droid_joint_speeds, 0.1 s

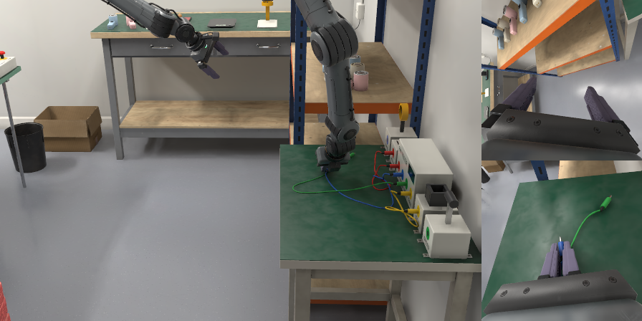R joints 1 46 -66 68 -4 19 -160, 262 -258 22, 35 61 -71, 87 -49 1, 11. L joints -58 40 -24 130 35 -24 129, 213 269 257, 71 0 -71, -66 -35 -66, 94. Torso joints 709. Base. Camera -935 -1464 833, 53 74 -42, 81 -59 -2

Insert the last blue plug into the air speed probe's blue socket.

[-0.11, 0.23, 0.10, 0.41, 0.06, -0.16, 0.12, 1.00, 0.02, -0.01, -0.01, 0.00, 0.00, -0.01, -0.01, 0.00, 0.001, 0.000, 0.000, 0.00]
